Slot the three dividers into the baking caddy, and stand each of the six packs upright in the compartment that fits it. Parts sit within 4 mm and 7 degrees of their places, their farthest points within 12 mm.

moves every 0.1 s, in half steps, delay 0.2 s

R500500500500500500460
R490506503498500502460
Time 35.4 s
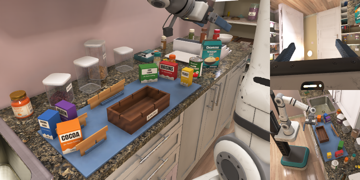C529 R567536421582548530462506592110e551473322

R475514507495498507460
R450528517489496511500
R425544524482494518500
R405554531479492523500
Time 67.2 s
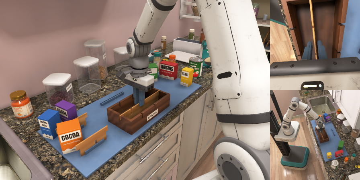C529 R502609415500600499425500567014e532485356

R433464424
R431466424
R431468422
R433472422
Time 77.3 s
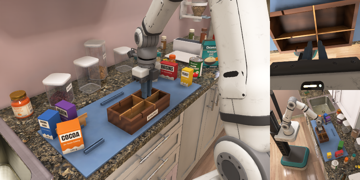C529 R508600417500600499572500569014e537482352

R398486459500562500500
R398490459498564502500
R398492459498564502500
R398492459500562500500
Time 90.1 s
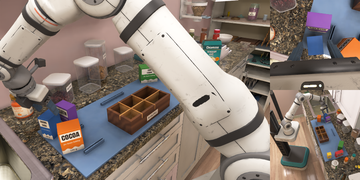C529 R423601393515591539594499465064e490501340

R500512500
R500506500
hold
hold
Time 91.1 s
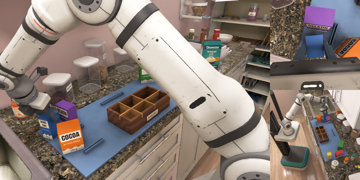C529 R423607393515591539594499465043e487503341

R502434498
R504408497
R508394501500496500500
R517392504498490500500
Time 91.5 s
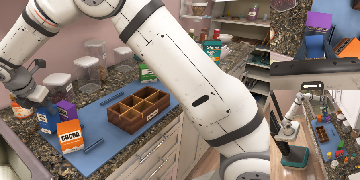C529 R423598393515591539594499465043e490501340

R538406511496478501500
R563424516494466499500
R584456523492454499500
R594484526492446501500
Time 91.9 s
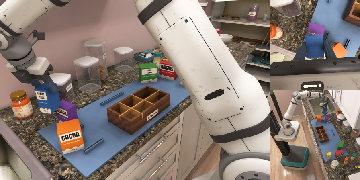C529 R429577394510592539597499476043e500492337

R598506527494444501500
R598514527496444501500
R598516525500444500500
R594516526502446502500
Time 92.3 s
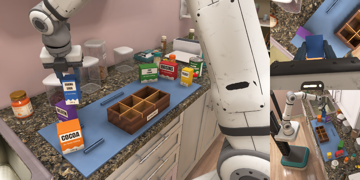C529 R448575400495594535599500514043e520481334

R579514520502456502500
R561512516502466502500
R548512514504470501500
R546512512504472501500
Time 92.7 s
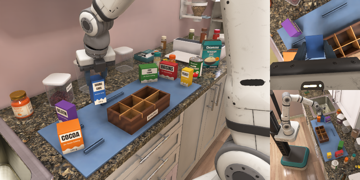C529 R466578404482593531588501547043e535476331

R546514512504474501500
R542518513504476501500
R540520511504476501500
R540522509504478499500
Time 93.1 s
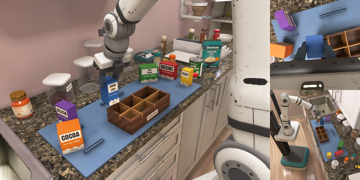C529 R476582407474592529577501564043e540475330

R529524508504484499500
R517528504502490500500
R506520501
hold
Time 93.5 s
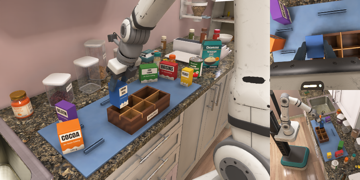C529 R483587409470591528568500574043e542475332

R502498500
hold
R500500500
R500508500500498502500
R500518498
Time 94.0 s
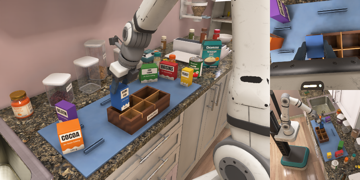C529 R483589409469591527567500574043e541476333

R502528498
R500538500
R500550500
R500558500
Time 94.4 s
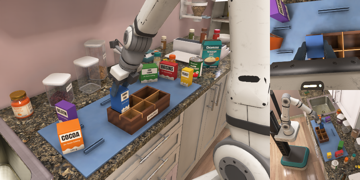C529 R483592409468591527566501575043e540476335

R502546500
R502530498
R502512500
hold
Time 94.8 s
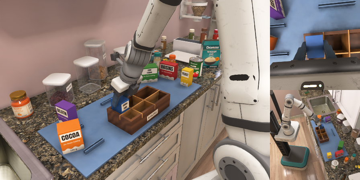C529 R483603409468591527566501575043e535479342

hold
R500502500502500500510
hold
hold
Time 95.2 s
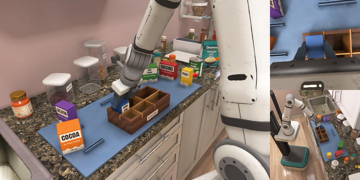C529 R483605409468591527566501575043e535479343

hold
hold
hold
hold
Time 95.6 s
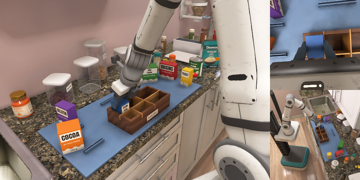C529 R483605409468591528566500575043e535479343

hold
hold
hold
R500482500
R500462500
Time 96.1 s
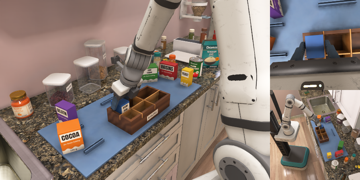C529 R483605409468591528566500575053e535479343

R503442504500502500500
R506434513500504500540
R516444546500510500540
R529460579500516500540
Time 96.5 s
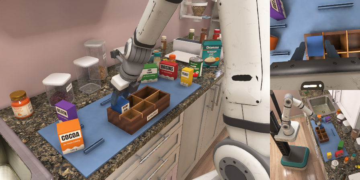C529 R484598409469591528567500575053e538477339

R536480602502520500540
R537492608502522500540
R539498608502522500535
R539500610504522499500
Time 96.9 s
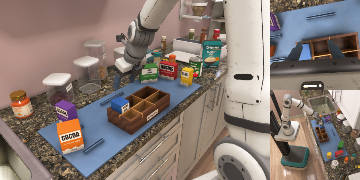C529 R489589424471591531574500567074e540478341

R539502610504522501500
R539502610504522501500
R539502610506522501500
R539500610506522501500
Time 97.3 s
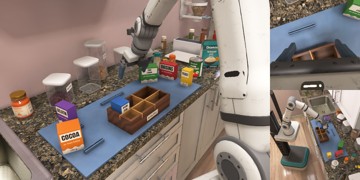C529 R496589447477590537584499555109e538483354

R537500608506522503500
R539500610506522503500
R539502610506522503500
R537506608506522503500
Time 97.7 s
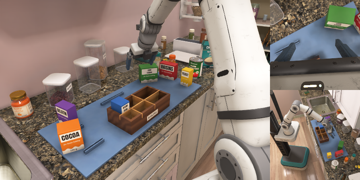C529 R504589470482588543591499541109e538490367

R536514604506520503500
R533524595506518503500
R523530564504512501500
R510530531502506502500
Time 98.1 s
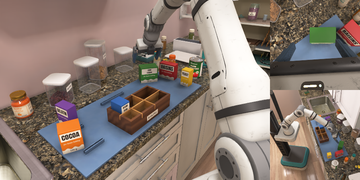C529 R512591493487586549596500526109e539501381

R501518510
R500506502502502500500
hold
hold
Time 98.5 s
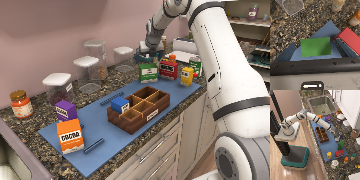C529 R515597502489585551598501520109e539508389

hold
hold
R499508496
R499520496502498502500
R499536496
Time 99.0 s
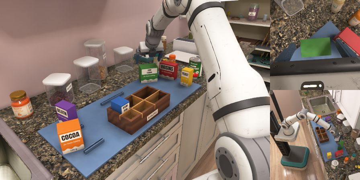C529 R515597502490585551598500520109e539508388

R502544500
R500538500
R500526500500500500481
R500514498
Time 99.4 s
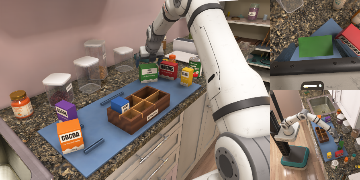C529 R515604501488585552598501521109e539510390

R500506500
R500502500
hold
hold
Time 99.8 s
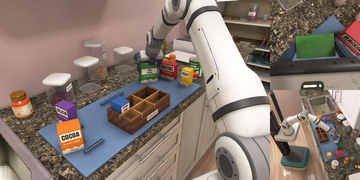C529 R515607501488585552598501521095e538511391

hold
R500500500
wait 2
R500486500
R499470494500498500500
R496450470498492500500
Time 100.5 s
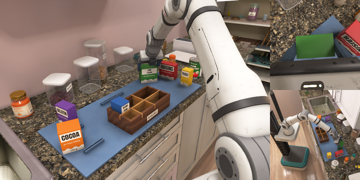C529 R515607501488585552598501521092e538511391

R494444440498484498500
R493446416498476498500
R491456402498472498500
R488464397498470500500
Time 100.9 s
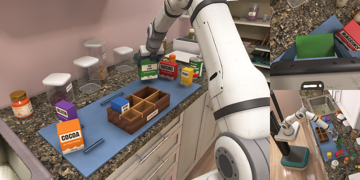C529 R514598493485585550596500528092e539504385

R488470395498470500500
R488472393498468500500
R488472393498468500500
R488472393500468500500
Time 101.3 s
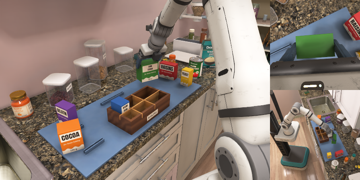C529 R512591472475586545588501548092e542491370

R488476393502470502500
R489488399502470502500
R492500408502472502500
R494514440500482502500
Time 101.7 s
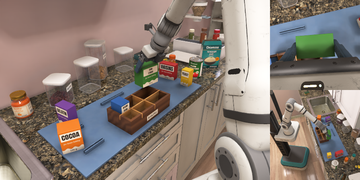C529 R510586449465585539575501566092e546482354

R496522470500492502500
R499518492
hold
hold
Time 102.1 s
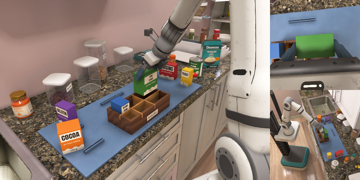C529 R508589439460585535567501574092e547479348

hold
R502508498500498500500
R501518496
R502530498
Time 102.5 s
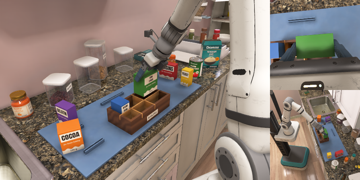C529 R509589439460585535567501574092e547479348

R502538500
R502550500
R500554500
R500544500
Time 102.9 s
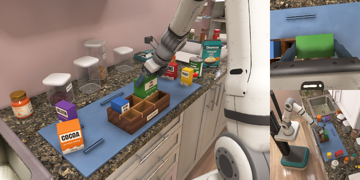C529 R509596438459585535566501575092e546481352

R502528498
R502512498
hold
hold
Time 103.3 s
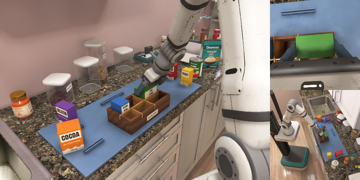C529 R509605438459585535566501575092e545484358

R500502500
R500504500
hold
hold
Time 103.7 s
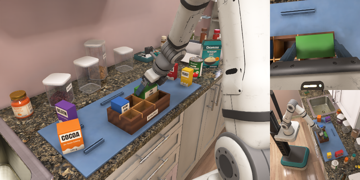C529 R509605438459584535566501575092e545484359

R500506500500500500510
hold
hold
hold
hold
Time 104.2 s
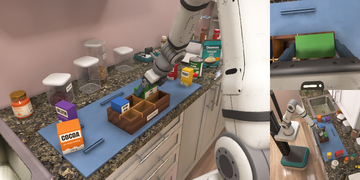C529 R509606438459584535566501575102e545484359

hold
R500484500
R500466500
R502446502
R505438505498504498500
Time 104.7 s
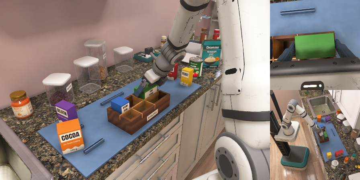C529 R509605438459584535566501575102e545484359

R511450519494512497500
R516470532492518497500
R521482540492522497500
R524484545492526497507
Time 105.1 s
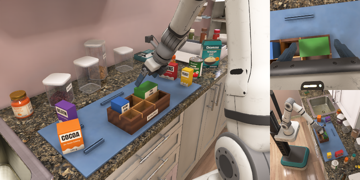C529 R510594440462585535569501572102e546481352

R532486562490538497500
R544492585487550496500
R549498598487558494500
R551500598491560493500
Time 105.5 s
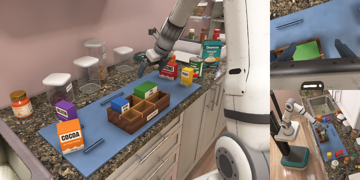C529 R515590450471589536582504557109e546482356

R551500596495562495500
R553500598497562494500
R554502600499560494500
R551500598503560494500
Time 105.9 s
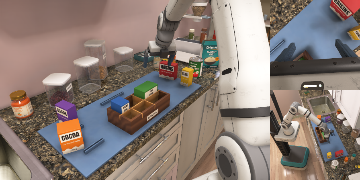C529 R526590471490592537598503518109e545490369

R551500596507560495500
R549504596511560494500
R549514592514556496500
R541524583514550496500
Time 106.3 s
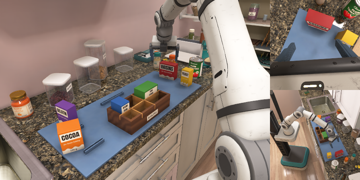C529 R537590491511592538597499475109e543502383

R529530555510534497500
R514530526506516499500
R503516506502506500500
R500506500
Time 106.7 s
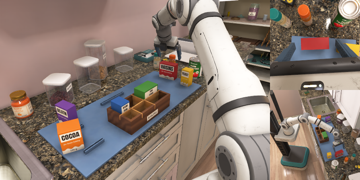C529 R545595508528588539582499443109e542518396

hold
hold
R500508498
R498518498502498500500
